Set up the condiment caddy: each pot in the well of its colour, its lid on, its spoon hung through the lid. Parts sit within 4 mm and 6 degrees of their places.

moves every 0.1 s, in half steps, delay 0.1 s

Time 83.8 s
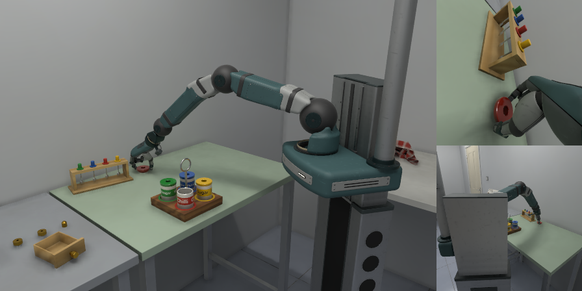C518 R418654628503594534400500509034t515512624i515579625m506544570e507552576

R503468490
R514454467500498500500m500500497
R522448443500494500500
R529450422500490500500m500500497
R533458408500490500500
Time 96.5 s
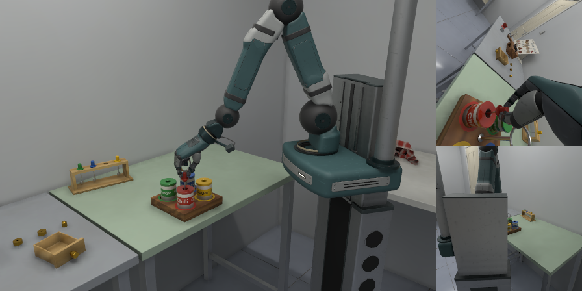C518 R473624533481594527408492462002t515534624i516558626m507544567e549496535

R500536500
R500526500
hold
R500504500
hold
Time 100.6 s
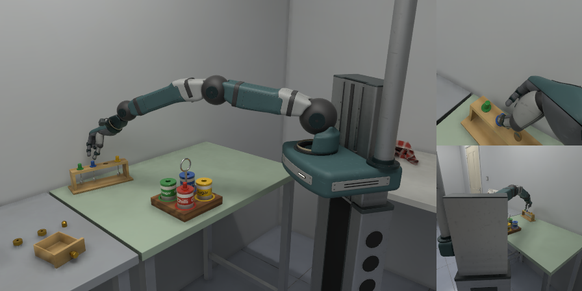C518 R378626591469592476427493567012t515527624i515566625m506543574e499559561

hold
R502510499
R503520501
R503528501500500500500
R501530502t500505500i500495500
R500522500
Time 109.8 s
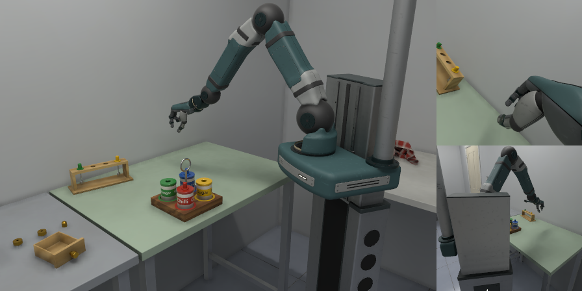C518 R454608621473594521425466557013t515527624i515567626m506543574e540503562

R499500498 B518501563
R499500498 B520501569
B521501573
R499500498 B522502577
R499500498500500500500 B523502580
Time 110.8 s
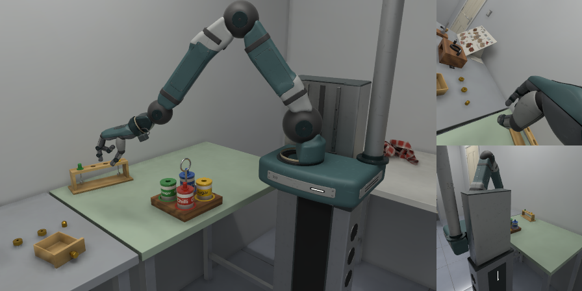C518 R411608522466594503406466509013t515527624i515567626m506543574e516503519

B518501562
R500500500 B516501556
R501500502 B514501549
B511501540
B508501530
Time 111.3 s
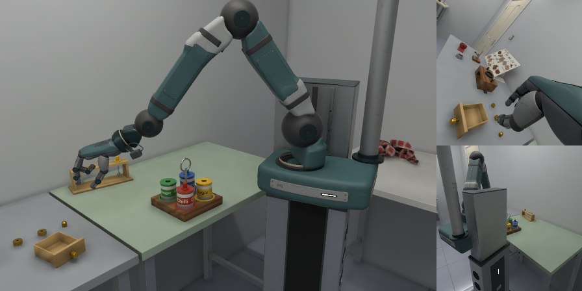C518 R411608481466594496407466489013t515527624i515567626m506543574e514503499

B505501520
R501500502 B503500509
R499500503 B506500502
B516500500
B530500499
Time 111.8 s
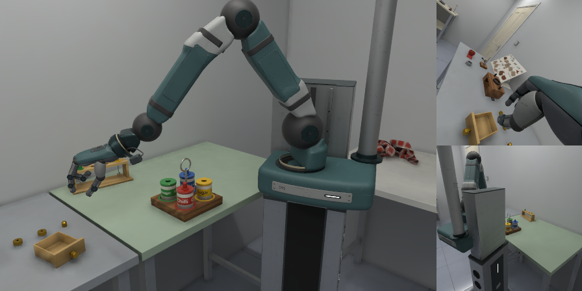C518 R412608471466594494408465484013t515527624i515567626m506543574e514503493

B543500498
B553500498
B558500498
B559500498
B557500498
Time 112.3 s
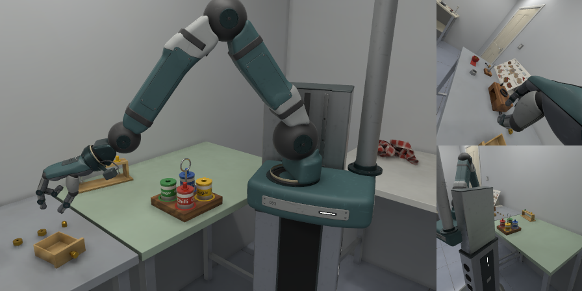C518 R401608446466594494407466484013t515527624i515567626m506543574e505503471

B550500499
B540500499
B527500500
B512500500
B503500497
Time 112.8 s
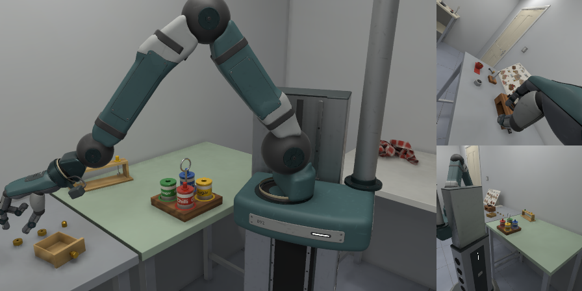C518 R392608426466594495407466484013t515527624i515567626m506543574e495503448

B503500489
B507500478
R499502496 B510500467
R498500501 B513500456
R499498504500500500500 B515499447
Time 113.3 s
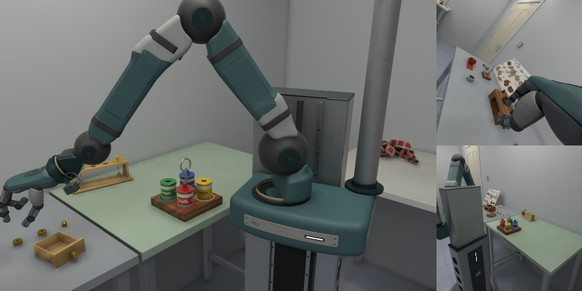C518 R388608436466594497406466492013t515527624i515567626m506543574e493503449

B518499438
B520499433
R500502500 B521499428
B522498423
R501500502 B523498419
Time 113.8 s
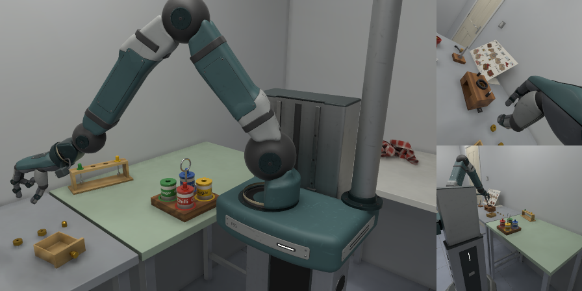C518 R380608467466594506407466515013t515527624i515567626m506543574e485503453

B523498419
B523498421
B523498423
B522498426
B520498432
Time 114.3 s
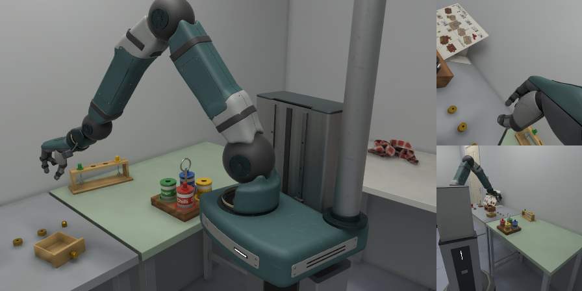C518 R380608505469594515416466541013t515527624i515567626m506543574e476503461

B518499439
B515499447
R500500500 B513499455
B511499464
R500500500 B508499475
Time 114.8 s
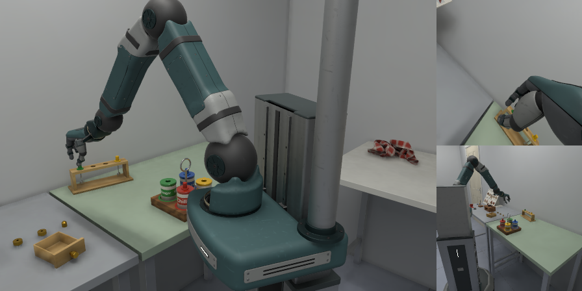C518 R387608531473594521426466558013t515527624i515567626m506543574e472503469

B504499485
R501498497
hold
hold
hold
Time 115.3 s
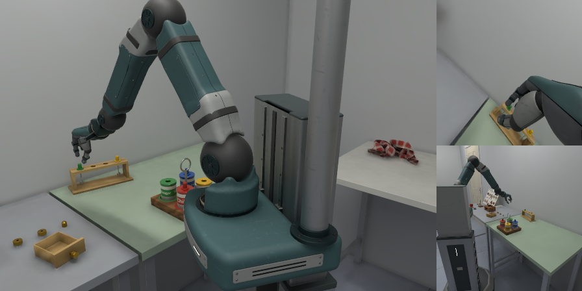C518 R389608535474594522428466561013t515527624i515567626m506543574e471503470

hold
R495504515500502500500 B500500500
R486512533498504501500
R475520556493510505500
R467524575487516507500
R464526589482520509500
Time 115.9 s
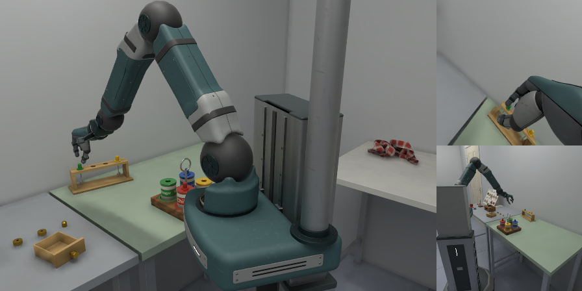C518 R386610542474594521431466564013t515527624i515567626m506543574e467507475

R463528594480524509500
R464528596477524508500
R465526593476524504500
R466524590475522502500
R467524586477520502500
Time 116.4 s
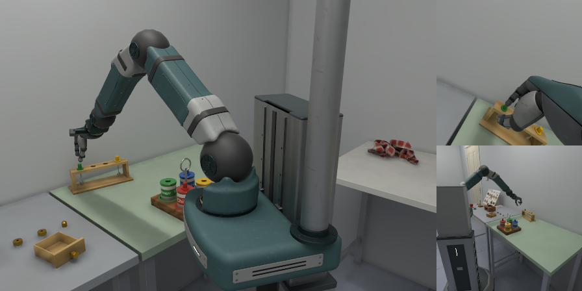C518 R375618566471595507448478583013t515527624i515567626m506543574e458523489

R472524571482516502500
R480524556487512500500
R489520536494506500500
R494516519
R497510510
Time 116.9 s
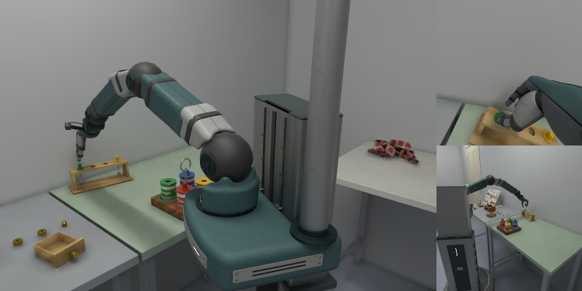C518 R368624582471596496460492591013t515527624i515567626m506543574e453542499

hold
hold
hold
R502508499
R502520499
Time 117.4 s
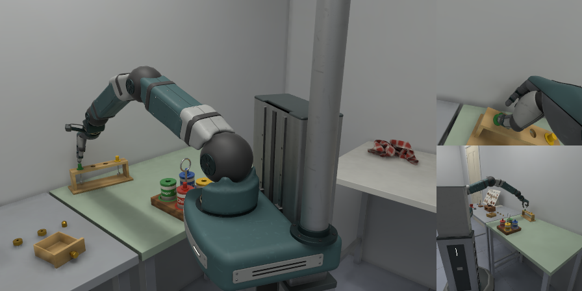C518 R368626584471596497460491591013t515527624i515567626m506543574e452545500

R502528499
R500528500t500505500i500493499
R500522500
R500514500i501494500
Rt500504500i501496500
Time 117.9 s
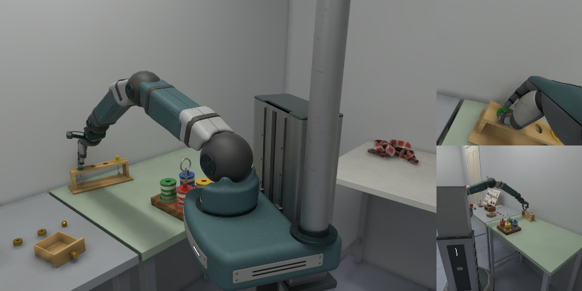C518 R368632584471596497460491591006t515531624i515561625m506543574e452548501

Rt500504500i501495500
R500500500t500500499i500499500
Rt500504498i500495498m500500499
Rm500500497
Rt501505499i501495498
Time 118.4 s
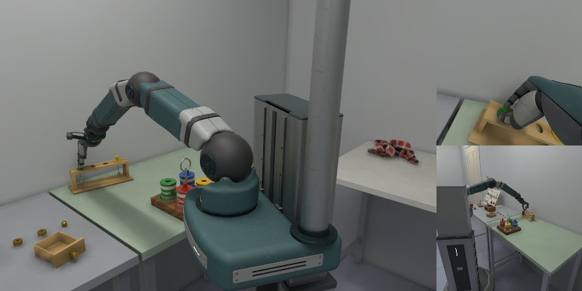C518 R368633584471596497460491591003t515533624i516558625m506544574e451548501

Rm500500497
Rm500500497
R500496500i500496499m500500497
R500484500498502501500
R500466500497502499500t500505499m500500497
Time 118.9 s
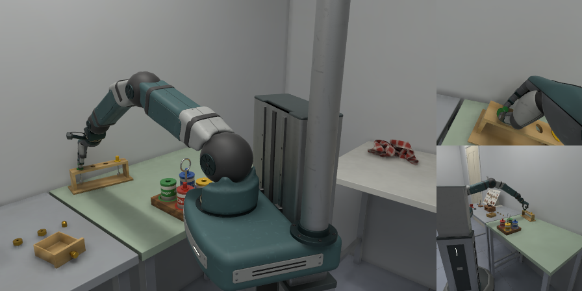C518 R368632584471596497460491591003t515533624i516558625m506544569e451548501

R500444500
R500432500497500499500
R502434499
R504444499
R515462495500502500500
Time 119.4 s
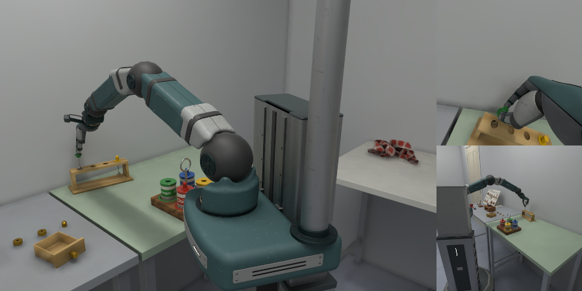C518 R368617584472596495461493592003t515533624i516558625m506544567e453541499

R531478487
R556488478500504500500
R577492471500506500500
R593494463500508500500
R600494460499508498500
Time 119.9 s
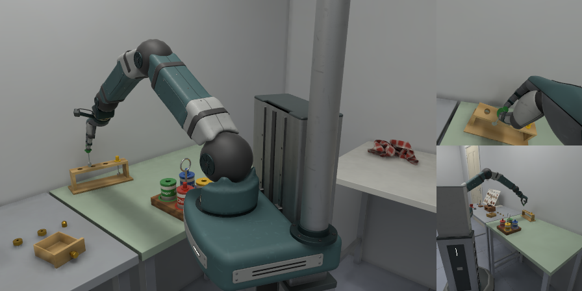C518 R382612578471596497465492593003t515533624i516558625m506544567e460527495

R603496461499508498500
R605498461499510498500
R605496461497510499500
R604496459497512499500
R605496461499512498500
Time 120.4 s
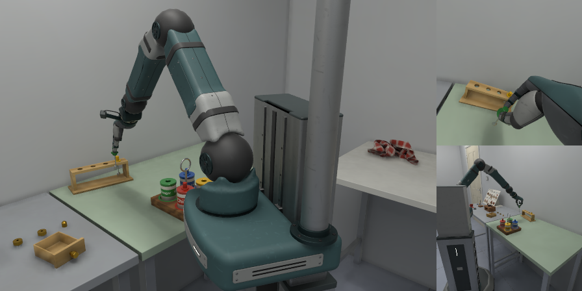C518 R410611567471596499473493596003t515533624i516558625m506544567e474510485

R605496461499512498500
R605494461499514498500
R604496463499514498500
R602496464499516498500
R598498465499516498500
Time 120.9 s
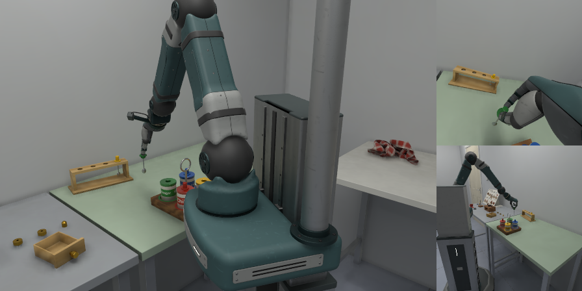C518 R438610556471596503485492599003t515533624i516558625m506544567e488499474

R585502470499514498500
R569506478499512498500
R546508486499508498500
R529510492499506498500
R514506497
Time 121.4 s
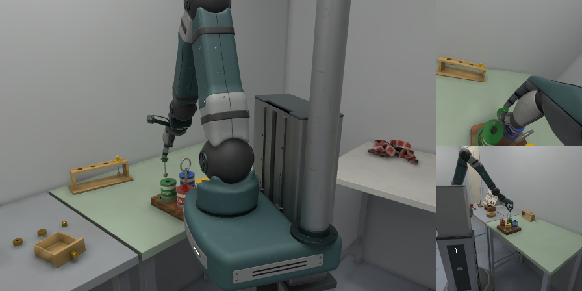C518 R456611549472596506496493600003t515533624i516558625m506544567e495495467

hold
hold
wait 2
R501506502497502499500
R499512504493502498500
R499522504
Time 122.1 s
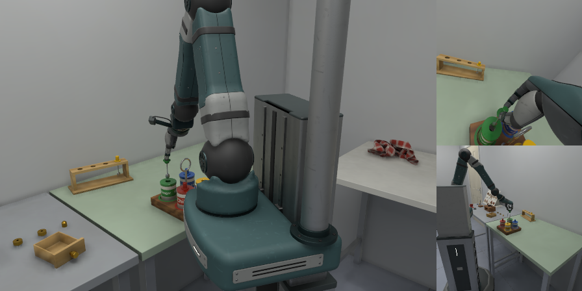C518 R457612549472596505497494600003t515533624i516558625m506544567e496495467

R501532502
R500542500
R500552500
R500552500
R500548500
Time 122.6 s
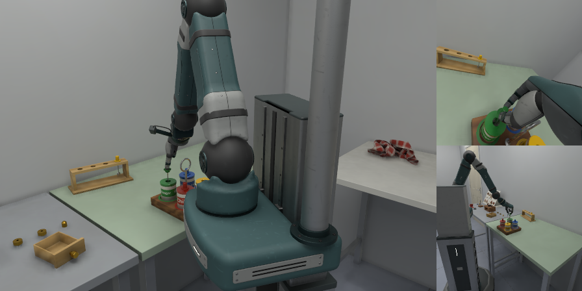C518 R457622550473596503497496600003t515533624i516558625m506544567e492499476

R500536500
R500524500
R502514499
hold
hold
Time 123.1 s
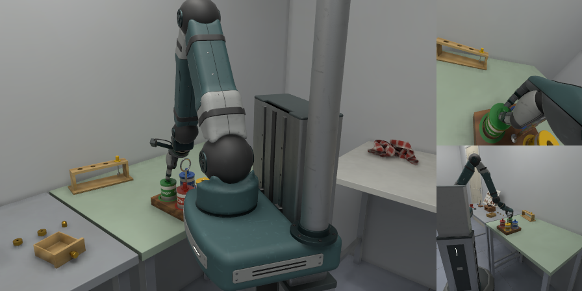C518 R457630550473596503497496600003t515533624i516558625m506544567e490503483

hold
R500498500t500503499i500498499
R500496500t500501500i500499500
R500496500t500498500i500502500
R500492500t500496500i500504500
R498480501t500494500i499507500m500500502
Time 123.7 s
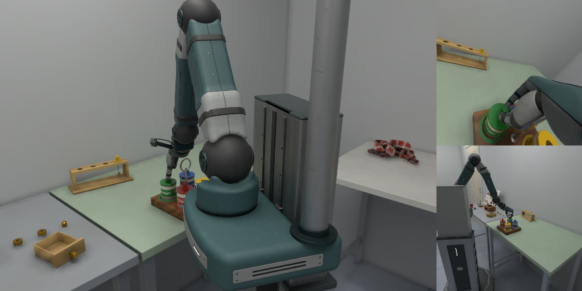C518 R457630550473596503497496600004t515532624i516559625m506544567e490503483

R496470501t500496500m500500505
R488474508501498502500m500500505
R475482524m500499504
R456492543501496502500m500500502
R440496557503494501500m500500502
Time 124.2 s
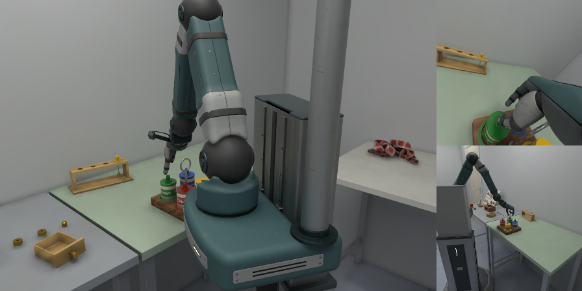C518 R455624552472596503496496600013t515527624i515566626m506543572e490501479

R428498566501494504500
R424500572501496504500
R422502574501496504500m500500501
R422500574499496504500
R422500572
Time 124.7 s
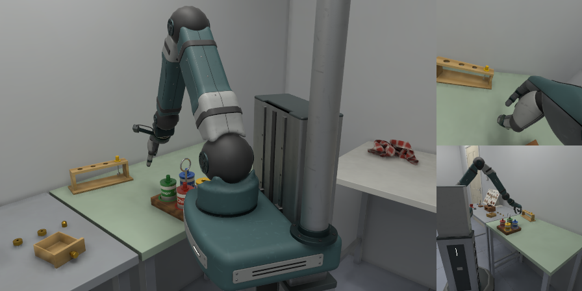C518 R436624570469595502491495599013t515527624i515566626m506543574e482509489

R422500572498498505500
R422498574498500505500
R422498574498500505500
R425500571497500503500
R430502567495502504500
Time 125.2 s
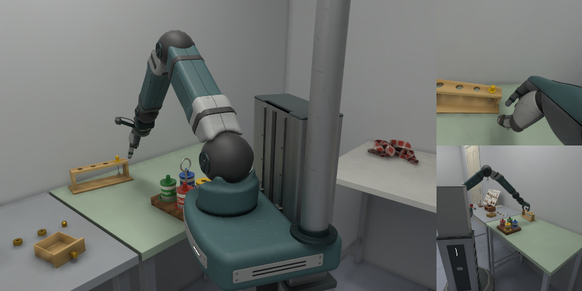C518 R414624590466594499490498599013t515527624i515566626m506543574e473524500

R442504557
R455506546499502503500
R468508530
R481510517500500500500
R493506509
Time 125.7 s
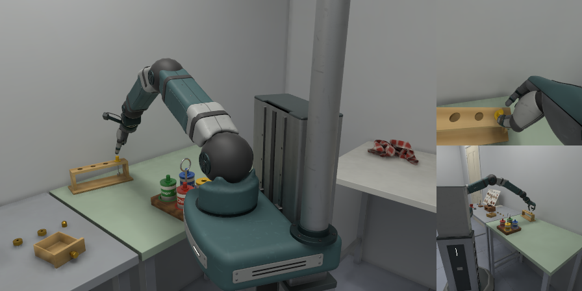C518 R400625604465593496491501600013t515527624i515566626m506543574e466541508

hold
hold
hold
R500510500
R500520500
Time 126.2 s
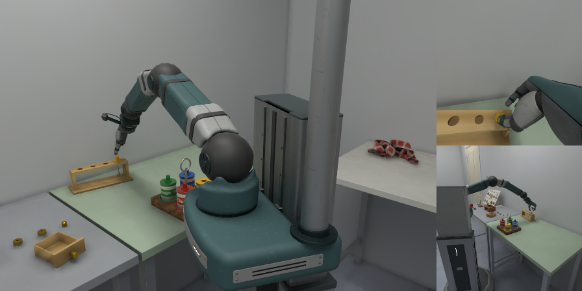C518 R399626605465593496491501600013t515527624i515566626m506543574e465543509

R500526500
R500528500t500505500i500494500
R500520500
R500512500t500505500i501494500
R500506500t500504500i501494500
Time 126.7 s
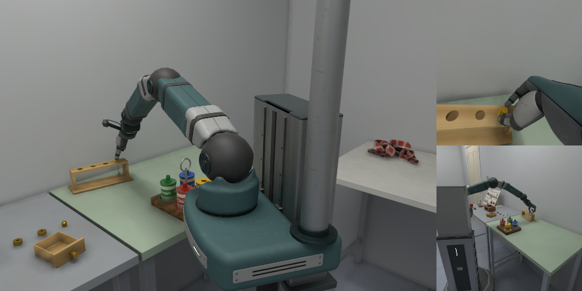C518 R399632605465593496491501600007t515530624i515562626m506543574e464547510

Rt500504500i501494500
Rt500500499i500498499
Rt501504499i501495498m500500499
Rt501505499i501494498m500500497
hold
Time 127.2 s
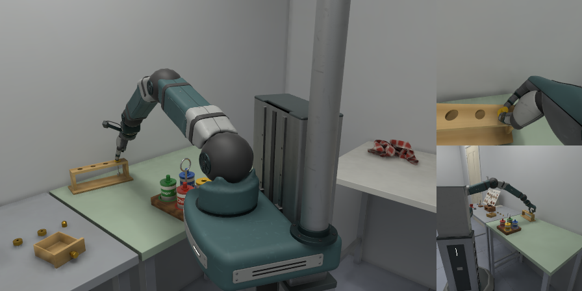C518 R399633605465593496491501600003t515532624i516558626m506543574e464547510

Rm500500497
Rm500500497
R500498500t500505498m500500497
R500486500
R500468500m500500497
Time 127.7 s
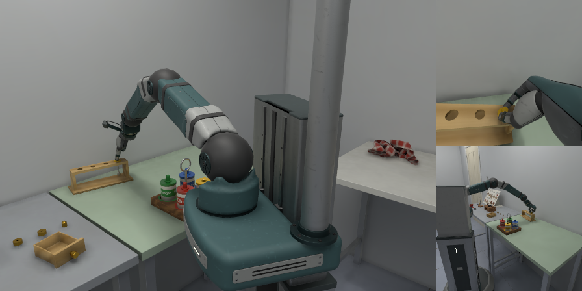C518 R399633605465593496491501600003t515533624i516558626m507544569e464547510

R501448497
R501436497
R500434500
R500440500
R506454498
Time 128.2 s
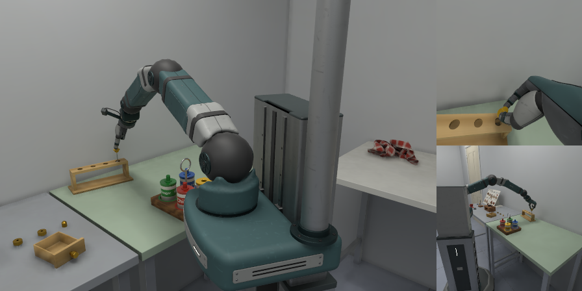C518 R399619605465593496491501600003t515533624i516557626m507544566e466540508

R516466492500502500500
R538472482500504500500
R560476472500506500500
R578478464500508500500
R589482458500508500500
